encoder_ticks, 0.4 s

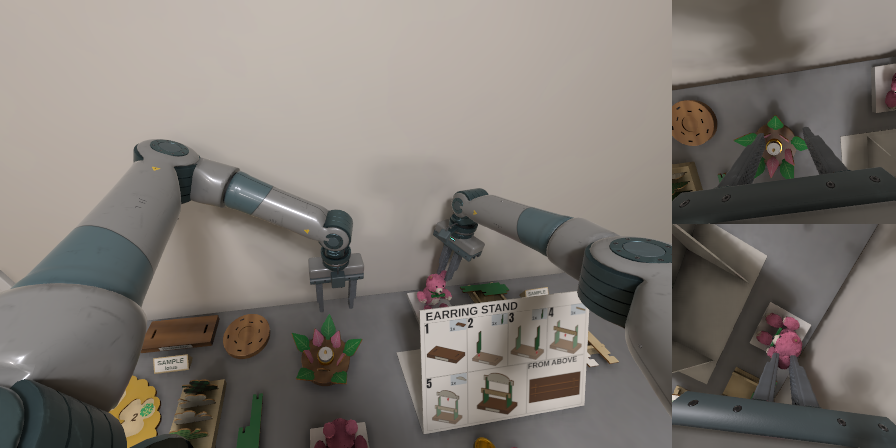R joints 86 4 -107 43 -80 75 77, 777 -58 146, 1 0 -100, 62 78 0, 19. L joints 95 41 -116 115 -96 67 -75, 534 208 153, 0 0 -100, 52 -86 0, 69. Torso joints 831. Base. Camera 133 36 751, 74 32 -60, 39 -92 0
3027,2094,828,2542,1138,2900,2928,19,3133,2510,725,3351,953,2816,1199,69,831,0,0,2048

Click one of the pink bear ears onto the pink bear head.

3022,2089,828,2530,1138,2900,2921,0,3133,2508,726,3345,957,2816,1194,69,829,0,0,2048
